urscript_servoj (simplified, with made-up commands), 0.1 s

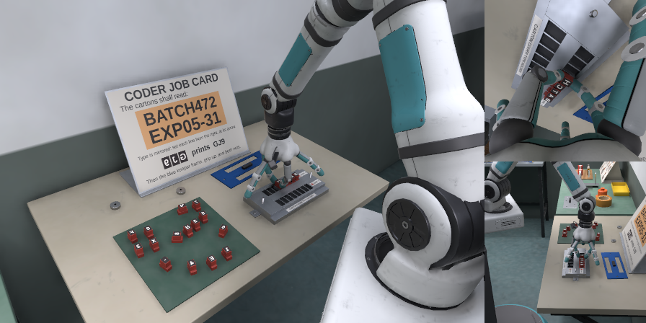R joints 43 30 116 -11 38 10, 377 -333 40, -12 -6 -99, 72 -69 -5, 84, tips 0 -17 147, 112 -36 129, 9 13 148, -69 95 129, -112 -36 129. Torso joints 701. Camera 174 427 604, 33 -77 -55, -90 -43 6
servoj([0.7445, 0.5181, 2.0215, -0.1966, 0.6579, 0.1773])
rq_move(119)
set_thumb([0.000, -0.017, 0.147])
set_index([0.112, -0.036, 0.129])
set_middle([0.009, 0.013, 0.148])
set_ring([-0.069, 0.095, 0.129])
set_little([-0.112, -0.036, 0.129])
set_torso([0.701])

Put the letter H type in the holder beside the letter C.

servoj([0.8004, 0.5110, 2.0421, -0.0557, 0.6069, 0.0079])
rq_move(123)
set_thumb([0.000, -0.016, 0.147])
set_middle([0.008, 0.011, 0.147])
